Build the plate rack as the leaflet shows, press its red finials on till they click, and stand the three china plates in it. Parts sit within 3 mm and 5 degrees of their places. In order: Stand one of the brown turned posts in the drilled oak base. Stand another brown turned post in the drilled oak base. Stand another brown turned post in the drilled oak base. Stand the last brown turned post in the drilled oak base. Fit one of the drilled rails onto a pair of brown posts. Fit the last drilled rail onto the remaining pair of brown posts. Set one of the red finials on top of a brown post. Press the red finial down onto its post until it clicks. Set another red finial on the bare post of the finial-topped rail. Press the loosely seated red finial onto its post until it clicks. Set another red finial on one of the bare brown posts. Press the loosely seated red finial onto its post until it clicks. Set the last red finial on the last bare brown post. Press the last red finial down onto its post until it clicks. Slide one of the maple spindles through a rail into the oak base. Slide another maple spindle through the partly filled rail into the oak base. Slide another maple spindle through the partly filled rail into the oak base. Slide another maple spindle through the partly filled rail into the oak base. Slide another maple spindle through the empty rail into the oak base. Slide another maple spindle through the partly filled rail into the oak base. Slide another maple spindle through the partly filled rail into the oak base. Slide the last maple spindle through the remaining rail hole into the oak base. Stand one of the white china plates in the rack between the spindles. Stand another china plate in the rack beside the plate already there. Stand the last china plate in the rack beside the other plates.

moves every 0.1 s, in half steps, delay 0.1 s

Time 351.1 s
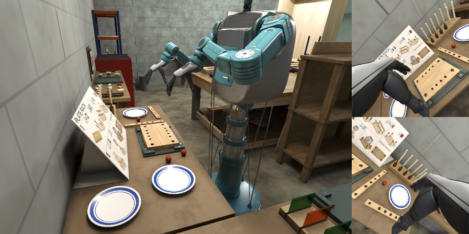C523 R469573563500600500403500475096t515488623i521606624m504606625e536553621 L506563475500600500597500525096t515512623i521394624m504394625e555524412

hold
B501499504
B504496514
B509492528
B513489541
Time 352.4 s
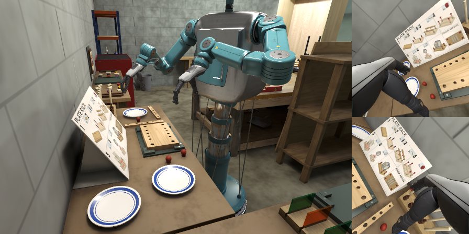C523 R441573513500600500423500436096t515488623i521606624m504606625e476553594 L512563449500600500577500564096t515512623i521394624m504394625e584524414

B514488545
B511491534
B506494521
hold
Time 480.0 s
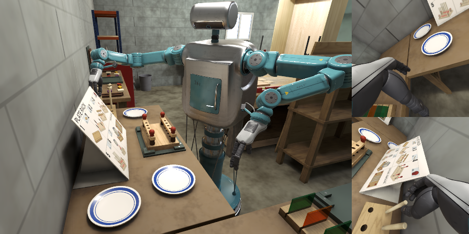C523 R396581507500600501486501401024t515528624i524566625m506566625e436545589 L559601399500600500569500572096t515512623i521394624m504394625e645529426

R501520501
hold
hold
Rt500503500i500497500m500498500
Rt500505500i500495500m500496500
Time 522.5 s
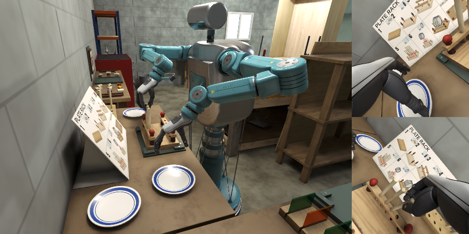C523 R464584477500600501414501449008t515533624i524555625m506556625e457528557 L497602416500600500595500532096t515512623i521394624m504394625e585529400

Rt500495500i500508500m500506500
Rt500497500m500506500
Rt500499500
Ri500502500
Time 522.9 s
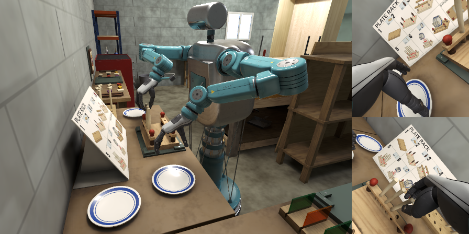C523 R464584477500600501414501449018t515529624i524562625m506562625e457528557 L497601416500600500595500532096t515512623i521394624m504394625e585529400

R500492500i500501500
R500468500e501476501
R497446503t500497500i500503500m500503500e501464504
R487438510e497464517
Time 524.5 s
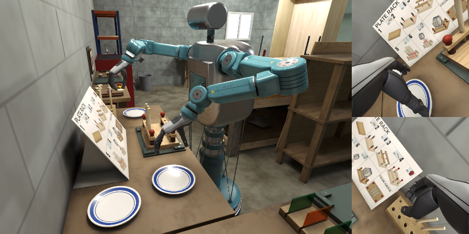C523 R420568513500600500414500449025t514527624i524566625m506566625e452523600 L497601416500600500595500532096t515512623i521394624m504394625e585529400

R416500566e508508542
R418502568e508508537
R418502568
R418506568
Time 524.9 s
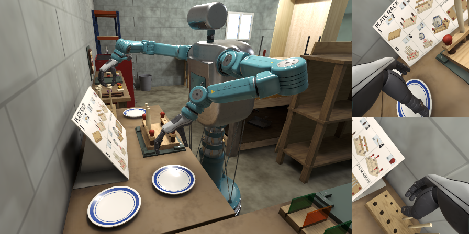C523 R402568528500600500414500449025t514527624i524566625m506566625e453525608 L497601416500600500595500532096t515512623i521394624m504394625e585529400

R422516563
R435532554
R453546538500500500500
R476554518
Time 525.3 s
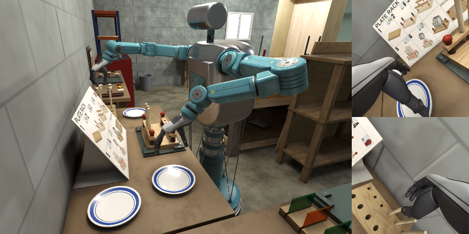C523 R387573541500600500414500449025t514527624i524566625m506566625e454530610 L497601416500600500595500532096t515512623i521394624m504394625e585529400

R493556504
R500550500
R501536499e500508500
R500518500
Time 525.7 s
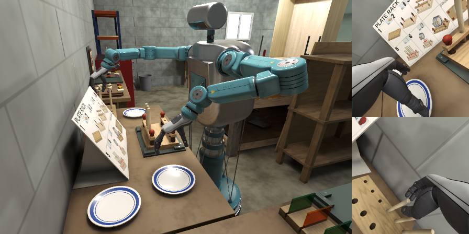C523 R385584542500600500414500449025t514527624i524566625m506566625e454534610 L497602416500600500595500532096t515512623i521394624m504394625e585529400

hold
hold
Rt501504500i500497500m500497500
Rt501505500i500496500m500496500
Rt500505500i500496500m500496500
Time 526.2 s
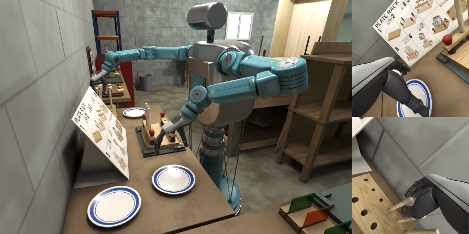C523 R385585542500600500414500449021t515529624i524565625m506565625e454534610 L497601416500600500595500532096t515512623i521394624m504394625e585529400

Rt500504500i500496500m500496500
Rt500504500i500496500m500496500
Rt500504500i500496500m500496500
Rt500504500i500496500m500496500
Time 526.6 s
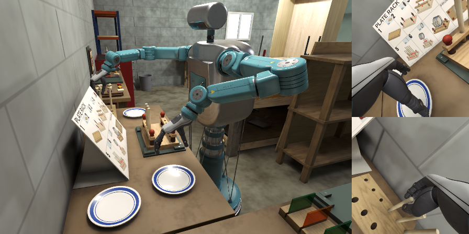C523 R385585542500600500414500449011t515534624i524559625m506560625e454534610 L497601416500600500595500532096t515512623i521394624m504394625e585529400

Rt500504500i500495500m500496500
Rt500501500i500495500m500496500
Rt500501500i500499500m500499500
Rt501506498i499499499m500499499
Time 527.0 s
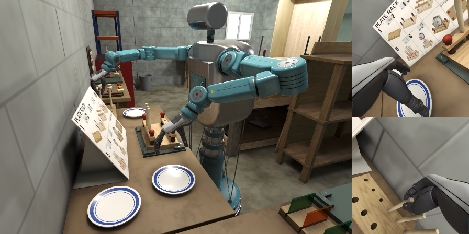C523 R385585542500600500414500449006t515535625i524555626m506556626e454534610 L497601416500600500595500532096t515512623i521394624m504394625e585529400

Rt501511496i499498498m500497498
R500494500t501511496i499496498
R501476499i499495498m499495498
R501454499
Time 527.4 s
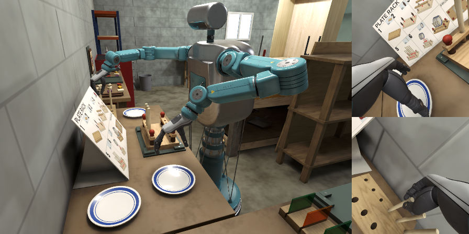C523 R385584542500600500414500449004t516538624i524556625m507557625e454533610 L497602416500600500595500532096t515512623i521394624m504394625e585529400

R501434499
R507422493500500497500m500496498
R530428476500500494500
R552442459499500493500
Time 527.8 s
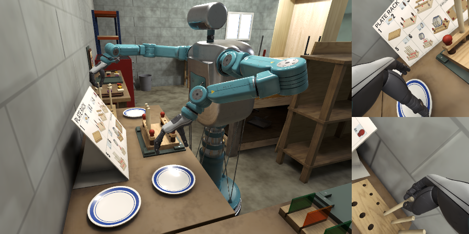C523 R387570541501600500414501449003t515538624i524556625m506556625e454527609 L497601416500600500595500532096t515512623i521394624m504394625e585529400

R571458446500500492500e500470489
R581470439500500492500e497470480
R585478435500500489500
R585482435499500487500
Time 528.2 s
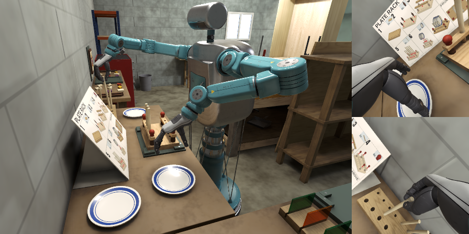C523 R403561529507600500414506449003t516538624i524556625m506556625e453521605 L497601416500600500595500532096t515512623i521394624m504394625e585529400

R585482435499500487500
R585482435500500486500
R586484434500500486500e496478450
R586484434499500487500e497480449
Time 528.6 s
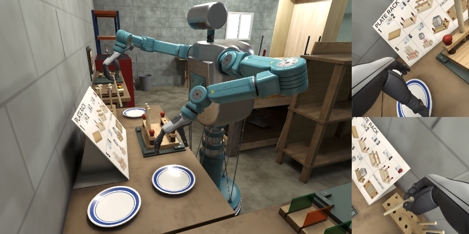C523 R422557515516599499415514449003t516538624i524556625m506556625e452518597 L497602416500600500595500532096t515512623i521394624m504394625e585529400

R585486435499500487500e499484448
R585492435499500487500e500486443
R586502434500500489500e503486441
R581516437499500490500t500508498i499494498
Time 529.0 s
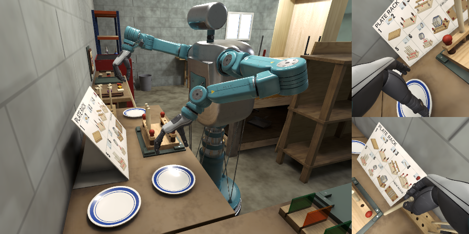C523 R440555500525597499416521449003t516538624i524556625m506556625e452514585 L497602416500600500595500532096t515512623i521394624m504394625e585529400

R568538446499500490500
R550554462
R527552479499498496500
R510540493
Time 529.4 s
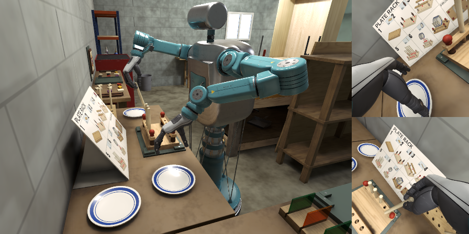C523 R454564490530595498418525449003t515538624i524556625m506556625e452518577 L497602416500600500595500532096t515512623i521394624m504394625e585529400

R503520500
hold
hold
R483502486501500499500
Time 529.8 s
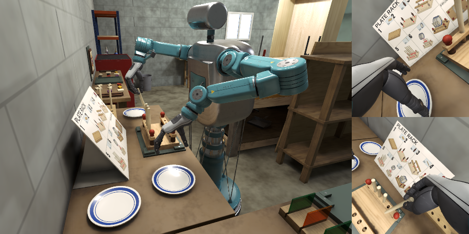C523 R455567490531595498418526448003t515538624i524556625m506556625e452520577 L497601416500600500595500532096t515512623i521394624m504394625e585529400

R470504473
R477506477
R492506491
R497506500
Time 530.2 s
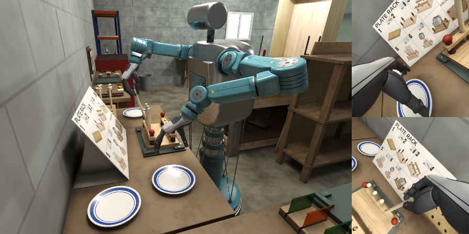C523 R450568486532595499419527448003t515538624i524556625m506556625e452521573 L497602416500600500595500532096t515512623i521394624m504394625e585529400

hold
R497504500
R494502500
R492502500
